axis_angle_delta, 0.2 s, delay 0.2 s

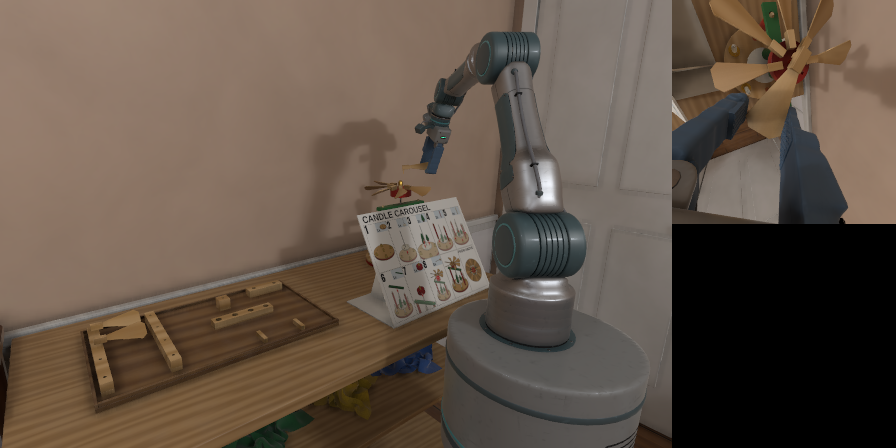R 634 -278 360, 38 -2 -93, 87 -34 36, 44. Base. Camera -388 686 507, 83 -49 -25, -51 -86 0

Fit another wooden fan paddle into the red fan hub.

position: 0.4 -3.0 -3.9; rotation: -0.36 -0.08 -0.93 1.6; gripper: 3.5
